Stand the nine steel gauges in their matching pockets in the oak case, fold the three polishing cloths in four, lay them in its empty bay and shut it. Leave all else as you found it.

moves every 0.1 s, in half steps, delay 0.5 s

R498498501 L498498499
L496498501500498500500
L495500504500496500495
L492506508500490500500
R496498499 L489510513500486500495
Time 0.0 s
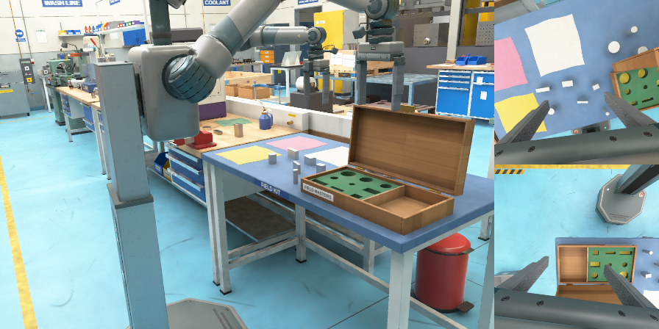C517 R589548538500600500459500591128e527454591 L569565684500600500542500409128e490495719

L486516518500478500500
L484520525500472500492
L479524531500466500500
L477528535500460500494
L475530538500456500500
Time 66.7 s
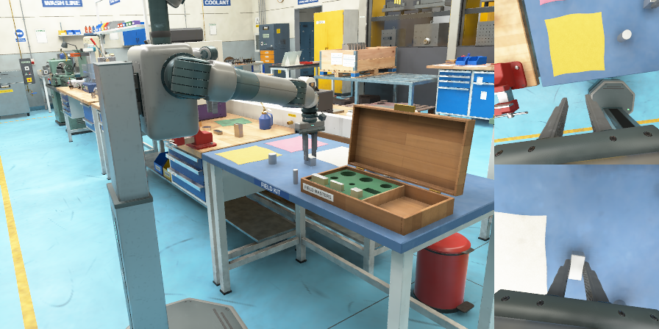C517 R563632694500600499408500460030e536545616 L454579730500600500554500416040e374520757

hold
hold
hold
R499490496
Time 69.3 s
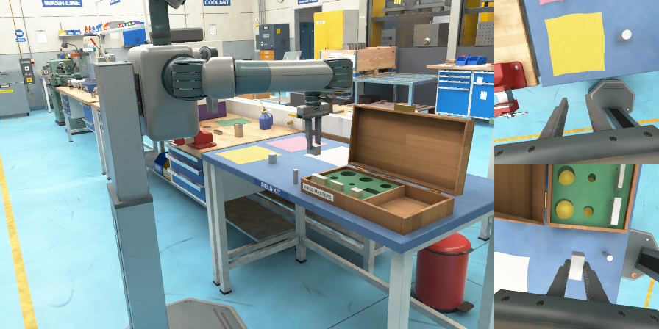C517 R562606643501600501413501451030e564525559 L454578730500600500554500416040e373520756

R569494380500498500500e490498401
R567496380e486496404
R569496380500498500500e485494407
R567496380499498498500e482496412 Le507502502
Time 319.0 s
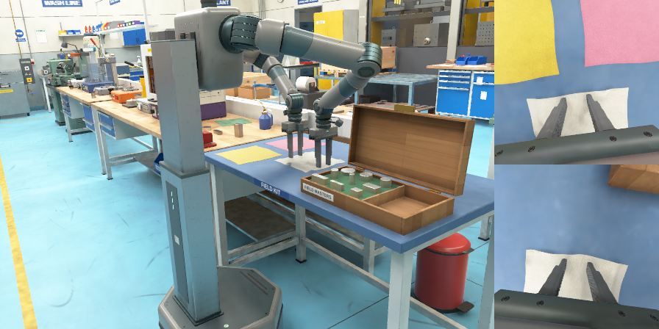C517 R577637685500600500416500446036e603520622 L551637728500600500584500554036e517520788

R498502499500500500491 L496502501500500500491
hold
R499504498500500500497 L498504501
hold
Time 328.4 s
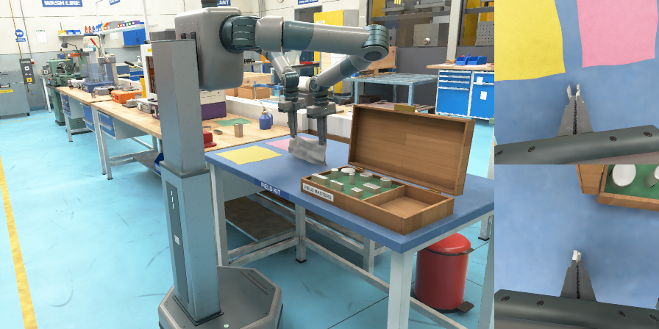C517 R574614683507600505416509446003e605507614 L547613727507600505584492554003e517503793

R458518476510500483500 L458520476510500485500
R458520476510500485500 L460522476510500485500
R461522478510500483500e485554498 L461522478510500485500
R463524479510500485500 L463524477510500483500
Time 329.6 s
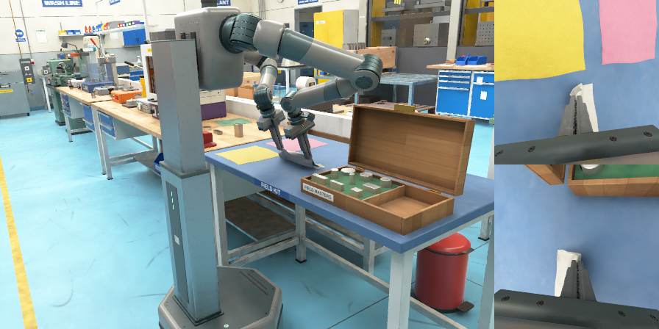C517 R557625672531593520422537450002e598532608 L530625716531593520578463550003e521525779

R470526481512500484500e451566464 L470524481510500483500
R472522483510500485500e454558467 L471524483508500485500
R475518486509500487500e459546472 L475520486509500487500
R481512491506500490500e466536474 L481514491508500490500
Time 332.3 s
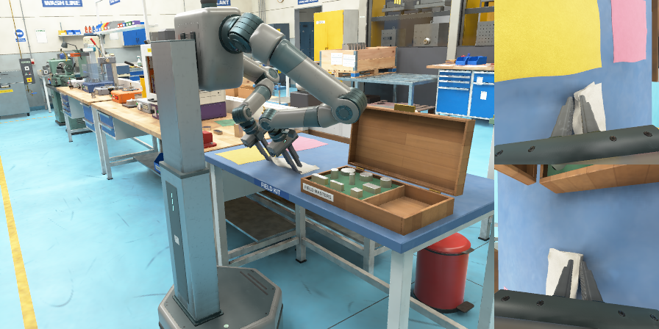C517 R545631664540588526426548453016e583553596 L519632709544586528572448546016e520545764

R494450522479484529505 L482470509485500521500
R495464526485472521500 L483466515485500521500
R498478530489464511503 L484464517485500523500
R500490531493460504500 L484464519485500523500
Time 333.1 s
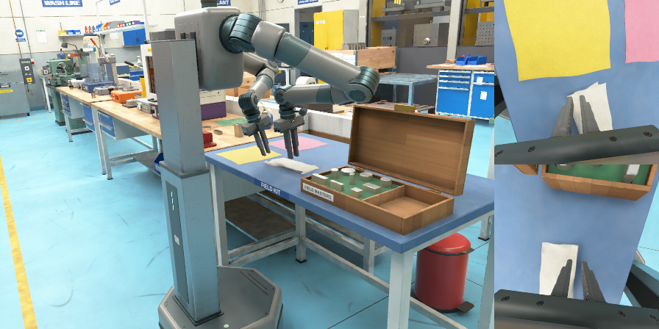C517 R542618667508599506423510437025e595536605 L514624709523596514581473552016e519533777

R503496532498456501503 L486484564492500510504
R502496531496456501500 L487490568e440466577
R502496531498456501504 L490494571497500505504e428480578
R502496531496454501500 L489496572
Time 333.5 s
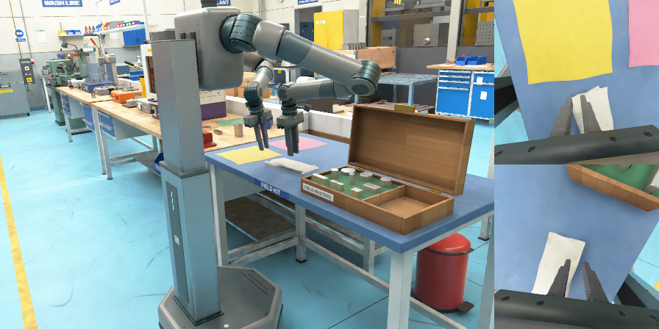C517 R542617671506600505437508423032e598532611 L512620713513599508583485553022e516524787

R502496531498456501503 L490498571499500502504
R502498531498456501500e511466549 L490496571499500502500e423482567
R504498530498456501504e511466547 L491496573499500502504e414488565
R504498530496456501500 L491496573499500502500
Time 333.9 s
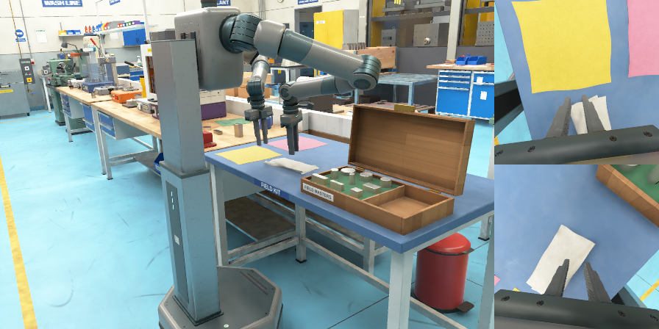C517 R543617676504600505457507410039e600528618 L511617722507600504584492554030e507518799

R504496530496456501503 L491496573499500502504
R504496530496456501500 L490496571499500502500e419480551
R504496530498454501503 L490496571499500502503e413488547
R504496530498454501500 L490496571499500502500
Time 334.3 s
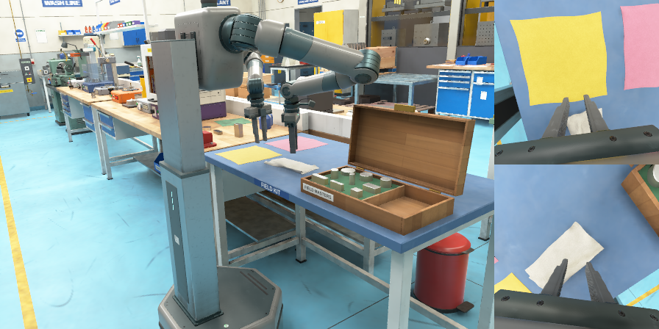C517 R544617681503600505480505402046e602524624 L509617733505600503584494554038e495516809

R504496528498456501504 L490498571499500502504
R504496528498456499500 L490496571499500502500
R504496528498456501500 L490496571499500502504
R505496528498458501500 L491496567499500502500e435480526
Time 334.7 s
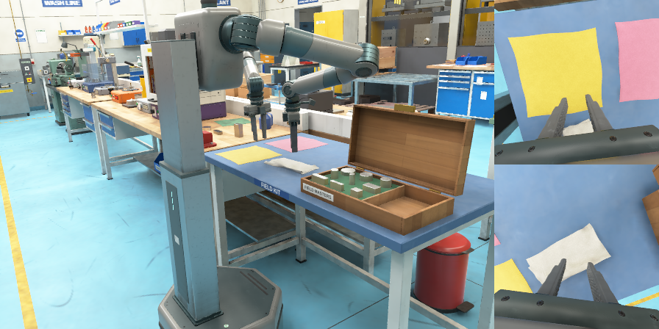C517 R545617686501600503503503400052e603519631 L508616745504600502584496554045e483513818

R503496526498462501504 L492496562499498502500e432492523
R503498520498466501500 L493496552e443496518
R503496518498472501500 L493496543499500502500e458494512
R501498512498478501500 L494498531
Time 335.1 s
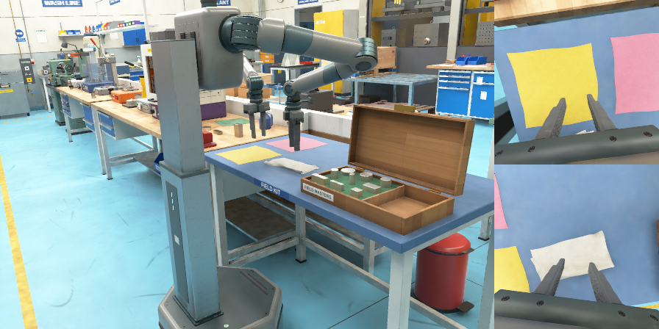C517 R546616690501600502527502404056e603514638 L507616756502600501584497554053e471510823

R502498508 L498498521501500502503
R501498502500492500500 L499498513
hold
hold
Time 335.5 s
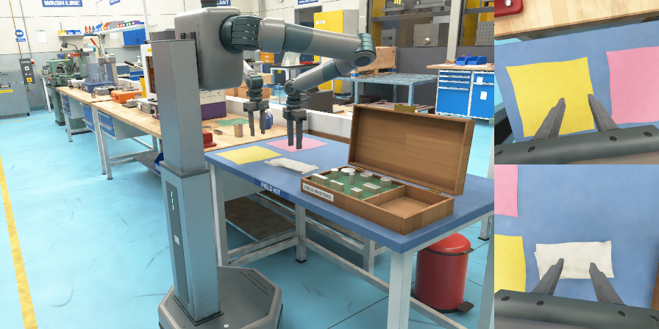C517 R546616695500600501548501412060e603511643 L506616766501600500584499554053e462508827

hold
hold
hold
hold
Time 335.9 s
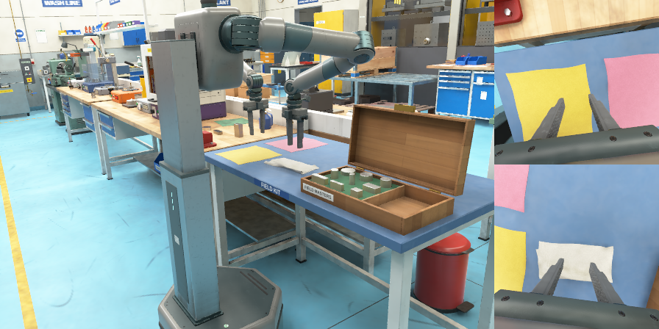C517 R547616696500600500553500415060e603509645 L506616769500600500584500554056e459507827

L499498496
R499500496 L500498494
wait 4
R499504496
R496510495500498500500
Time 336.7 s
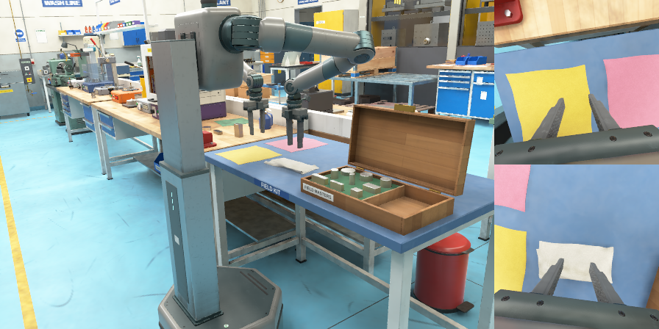C517 R547616696500600500554500416060e603510645 L506616769500600500584500554056e460507827

R494520493
R489530491500496500500
R485544490500494500500
R482556486500494500500
R479562485500494500500
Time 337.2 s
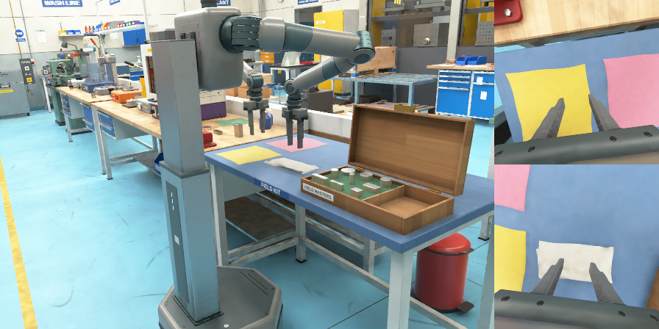C517 R547616696500600500554500416060e603510645 L506616769500600500584500554056e460507827

R479564485500494500500
R481558484500494500500
R484550488502494499500
R487536491
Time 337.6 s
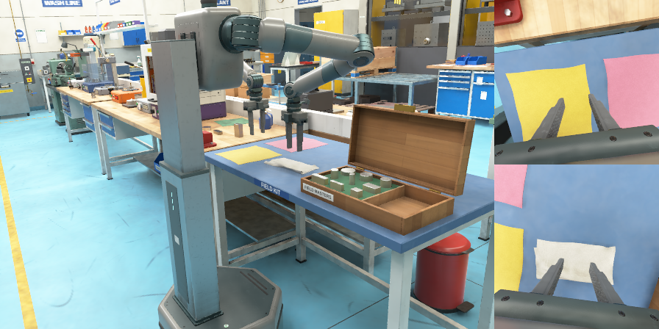C517 R545621695500600500556500417060e602515646 L506616769500600500584500554056e460507827

R490526492502496499500e492530492
R495514495e493522491
Re496514493
hold
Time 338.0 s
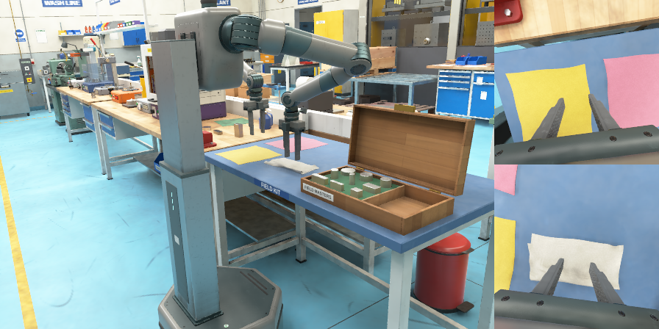C517 R542631693499600500558500419060e599522646 L506616769500600500584500554056e460507827

hold
R499500498
hold
R499502498
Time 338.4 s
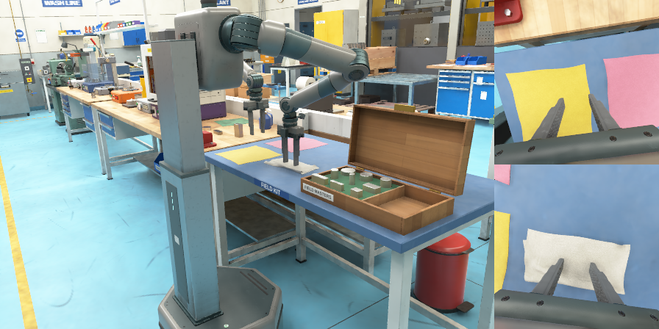C517 R541635692500600500560501420060e598526645 L506616769500600500584500554056e460507827

R499504498
R499506498
R499506498
R498506499
R498506499
R497506497500500500497
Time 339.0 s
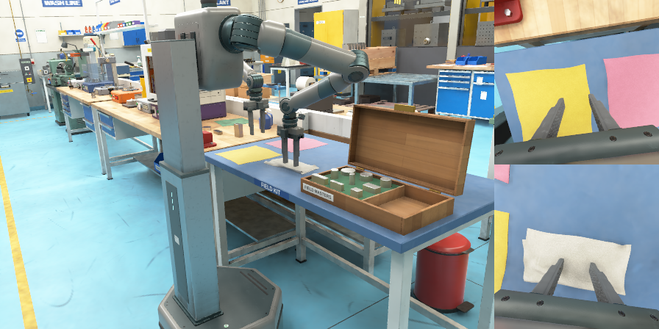C517 R541636692500600501560501420060e598527645 L506616769500600500584500554056e460507827

R499506496
hold
hold
R499504498500500500496
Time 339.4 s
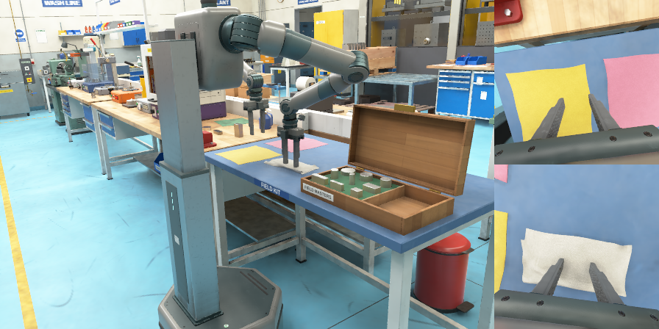C517 R541637692500600501560501420060e598528645 L506616769500600500584500554056e460507827

hold
R499504498500500500496
hold
R499502496500500500497
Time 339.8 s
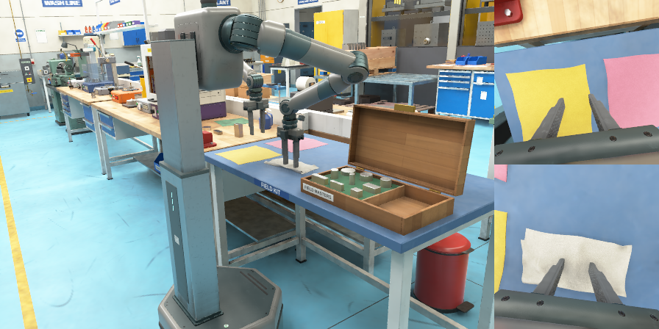C517 R541637692500600500560500420057e598528645 L506616769500600500584500554056e460507827

hold
R499504496500500500497
hold
R499504498500500500497
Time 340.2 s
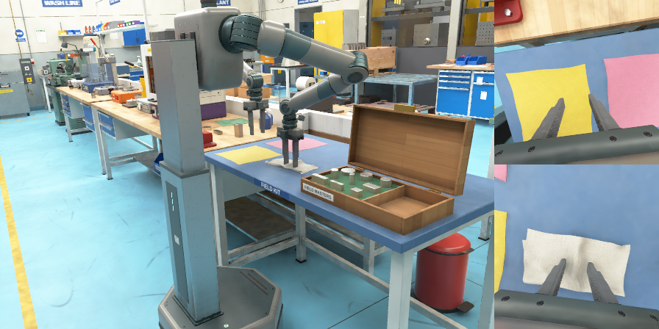C517 R541637692500600500560500420049e598528645 L506616769500600500584500554056e460507827

hold
R499504498500500500497
hold
R499504496500500500497
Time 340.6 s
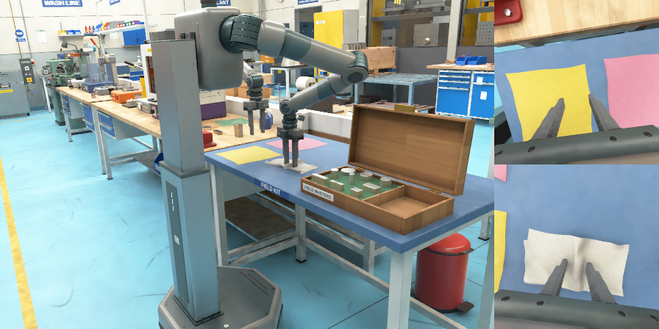C517 R541637692500600500560500420041e598528645 L506616769500600500584500554056e460507827

hold
R499502496500500500497
hold
R499504498500500500497
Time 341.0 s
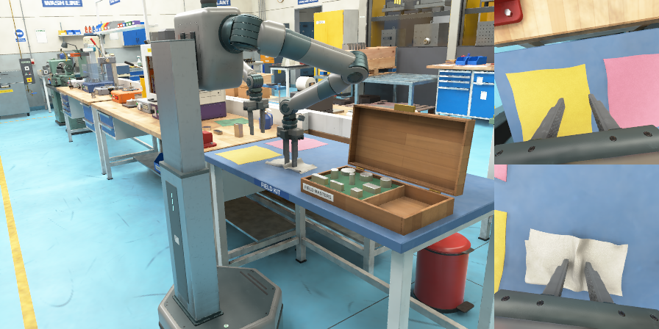C517 R541637692500600500560500420038e598528645 L506616769500600500584500554056e460507827

hold
R499504498500500500497
hold
R499504496500500500497
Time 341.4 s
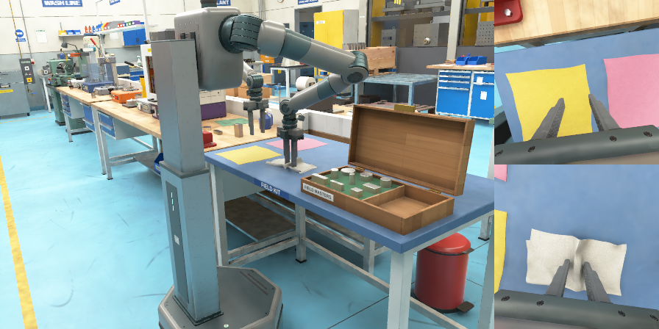C517 R541637692500600500560500420030e598528645 L506616769500600500584500554056e460507827

hold
R499504496500500500497
hold
R499504496500500500496
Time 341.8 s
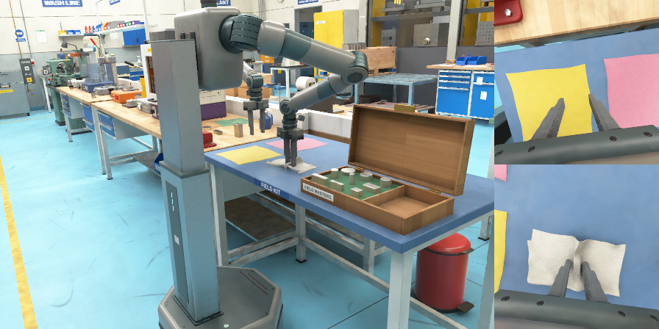C517 R541637692500600500560500420027e598528645 L506616769500600500584500554056e460507827

hold
R499504496500502500496
hold
R499504498500500500496
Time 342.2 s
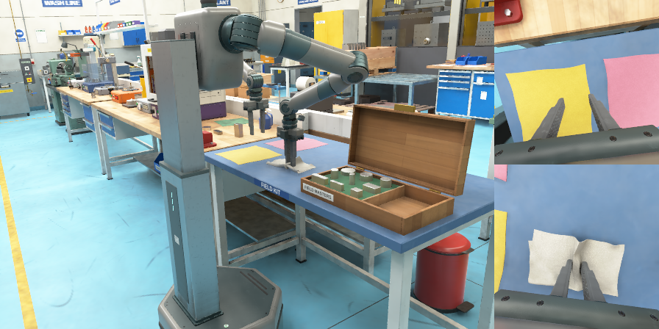C517 R541637692500600500560500420019e598528645 L506616769500600500584500554056e460507827

R499504498500500500500
R499504496500500500496
hold
R499504496500500500494
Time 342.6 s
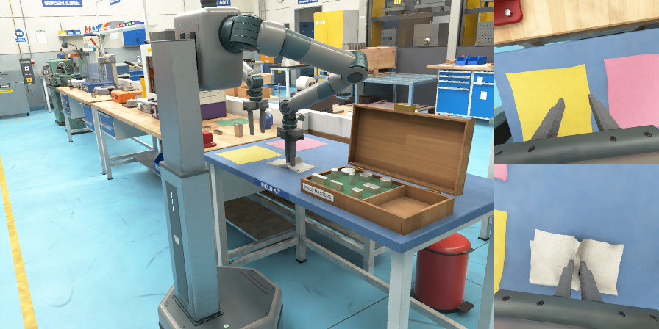C517 R541637692500600500560500420013e598528645 L506616769500600500584500554056e460507827

hold
R501504496500500500495
R501504496500500500495
R501504496500500500495
hold
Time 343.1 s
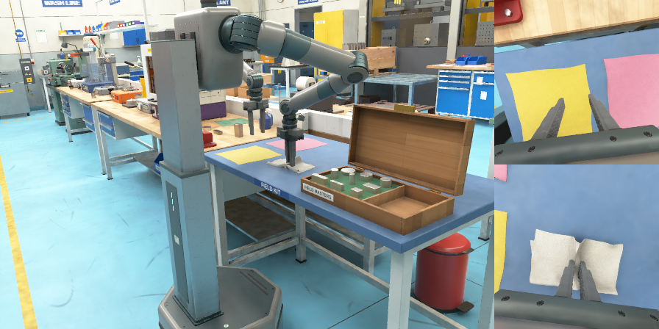C517 R541637692500600500560500420011e598528645 L506616769500600500584500554056e460507827

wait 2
R499500498
R499496498
R499490498
R499482498
R499476496
R499472496
R499470498
R499470498
R499470498
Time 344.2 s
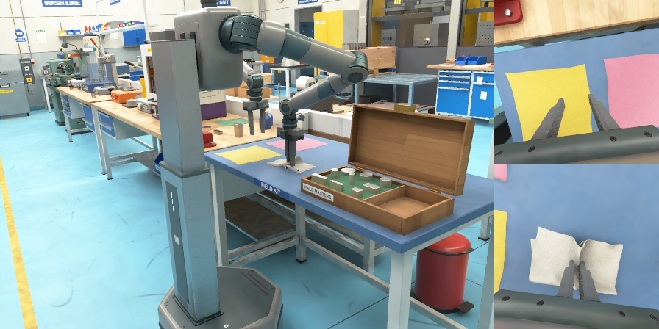C517 R541637692500600500560500420010e598527645 L506616769500600500584500554056e460507827

R499472496
R499478498
R499482498
hold
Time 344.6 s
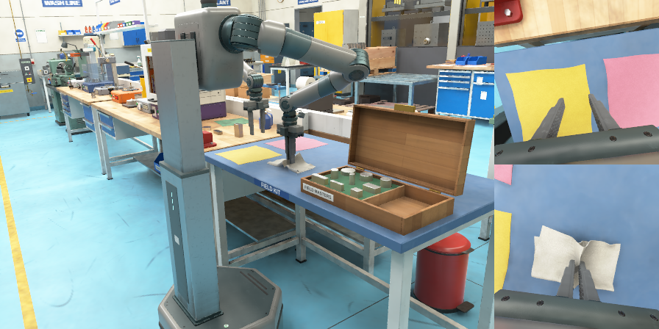C517 R541632692500600500560500420010e599524645 L506616769500600500584500554056e460507827

hold
hold
hold
R499502498
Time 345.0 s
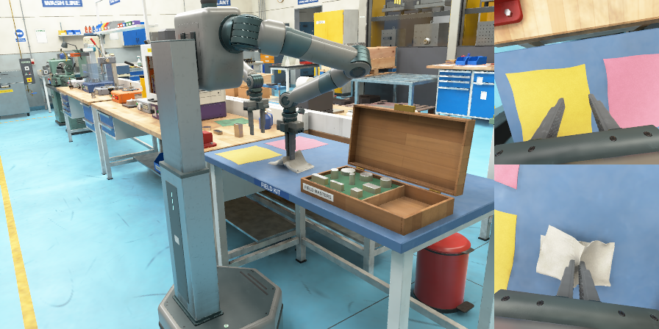C517 R541628692500600500560500420010e600522645 L506616769500600500584500554056e460507827

R499506498
R499514498
R498520499
R498528499
R499532498
